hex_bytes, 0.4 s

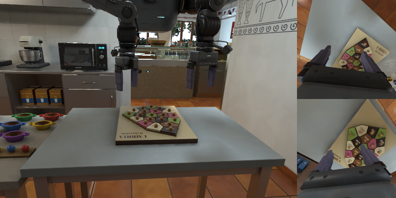R -85 175 758, 0 100 0, 56 0 83, 84. L 203 144 685, 0 100 0, -89 0 -46, 94. Base. Camera 349, 1 29 96, 100 -3 0

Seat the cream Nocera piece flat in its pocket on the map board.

8097FB7E380080080000A80080080080080080000A800800800
